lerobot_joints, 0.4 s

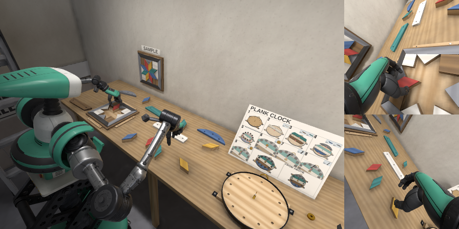R joints 116 106 -75 114 110 -82 -18, 395 -425 181, -1 0 -100, 87 49 -1, 40, tips 15 19 124, 24 74 126, 6 74 125, -10 41 66, -21 39 60. L joints 98 72 -81 113 93 -56 -5, 520 206 55, 1 -1 -100, -69 72 -1, 29, tips 14 -17 124, 15 -77 125, 6 -44 66, -10 -41 57, -22 -41 52. Torso joints 171. Base. Camera -97 -832 764, 64 52 -57, 64 -77 2
{"right_j1.pos": 116.1, "right_j2.pos": 105.8, "right_j3.pos": -75.4, "right_j4.pos": 114.0, "right_j5.pos": 110.1, "right_j6.pos": -81.9, "right_j7.pos": -17.5, "right_grip.pos": 41, "right_thumb_x.pos": 15.4, "right_thumb_y.pos": 19.4, "right_thumb_z.pos": 124.5, "right_index_x.pos": 24.0, "right_index_y.pos": 74.3, "right_index_z.pos": 125.6, "right_middle_x.pos": 5.9, "right_middle_y.pos": 74.1, "right_middle_z.pos": 125.2, "right_ring_x.pos": -10.1, "right_ring_y.pos": 40.7, "right_ring_z.pos": 66.0, "right_little_x.pos": -21.3, "right_little_y.pos": 38.7, "right_little_z.pos": 59.6, "left_j1.pos": 97.5, "left_j2.pos": 71.5, "left_j3.pos": -81.3, "left_j4.pos": 113.5, "left_j5.pos": 93.0, "left_j6.pos": -56.5, "left_j7.pos": -5.0, "left_grip.pos": 30, "left_thumb_x.pos": 14.3, "left_thumb_y.pos": -16.8, "left_thumb_z.pos": 124.3, "left_index_x.pos": 14.7, "left_index_y.pos": -76.8, "left_index_z.pos": 125.4, "left_middle_x.pos": 6.2, "left_middle_y.pos": -44.2, "left_middle_z.pos": 65.6, "left_ring_x.pos": -9.9, "left_ring_y.pos": -41.2, "left_ring_z.pos": 57.4, "left_little_x.pos": -22.0, "left_little_y.pos": -40.5, "left_little_z.pos": 51.9, "t1.pos": 171.0, "forward.pos": 0.0, "left.pos": 0.0, "turn_left.pos": 0.0}

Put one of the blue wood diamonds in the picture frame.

{"right_j1.pos": 115.9, "right_j2.pos": 105.8, "right_j3.pos": -75.6, "right_j4.pos": 114.0, "right_j5.pos": 110.1, "right_j6.pos": -81.7, "right_j7.pos": -17.6, "right_grip.pos": 41, "right_thumb_x.pos": 15.5, "right_thumb_y.pos": 19.3, "right_thumb_z.pos": 124.5, "right_index_x.pos": 24.0, "right_index_y.pos": 73.7, "right_index_z.pos": 125.6, "right_middle_x.pos": 5.9, "right_middle_y.pos": 74.0, "right_middle_z.pos": 125.2, "right_ring_x.pos": -10.1, "right_ring_y.pos": 40.7, "right_ring_z.pos": 66.0, "right_little_x.pos": -21.0, "right_little_y.pos": 38.8, "right_little_z.pos": 59.7, "left_j1.pos": 100.5, "left_j2.pos": 63.0, "left_j3.pos": -81.1, "left_j4.pos": 119.7, "left_j5.pos": 92.5, "left_j6.pos": -59.0, "left_j7.pos": 0.4, "left_grip.pos": 33, "left_thumb_x.pos": 15.3, "left_thumb_y.pos": -14.7, "left_thumb_z.pos": 124.3, "left_index_x.pos": 14.7, "left_index_y.pos": -79.1, "left_index_z.pos": 125.4, "left_middle_x.pos": 6.2, "left_middle_y.pos": -44.3, "left_middle_z.pos": 72.9, "left_ring_x.pos": -9.7, "left_ring_y.pos": -41.3, "left_ring_z.pos": 64.0, "left_little_x.pos": -20.9, "left_little_y.pos": -38.8, "left_little_z.pos": 58.4, "t1.pos": 171.9, "forward.pos": 0.0, "left.pos": 0.0, "turn_left.pos": 0.0}
